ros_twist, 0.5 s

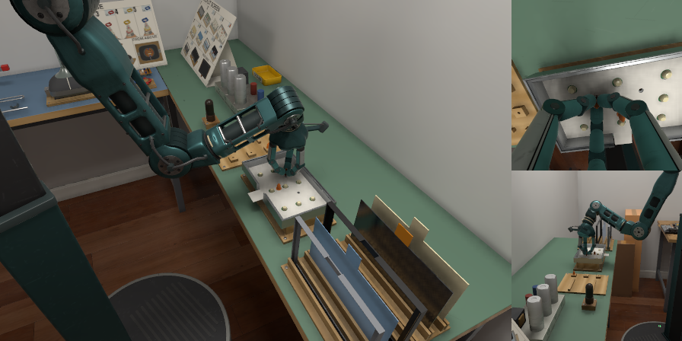R 435 -188 64, 1 1 -100, -88 -48 -1, 4, tips 0 -10 151, 8 5 152, -9 5 152. Base. Camera -116 -620 643, 54 54 -64, 70 -71 -1

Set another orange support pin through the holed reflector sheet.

twist: {linear: {x: -0.002, y: 0.000, z: -0.029}, angular: {x: 0.00, y: 0.00, z: 0.00}}
gripper: {position: 0.015}
thumb: {thumb_x: 0.000, thumb_y: 0.000, thumb_z: 0.000}
index: {index_x: 0.000, index_y: 0.000, index_z: 0.000}
middle: {middle_x: 0.000, middle_y: 0.000, middle_z: 0.000}
cmd_vel: {linear: {x: 0.000, y: 0.000}, angular: {z: 0.000}}
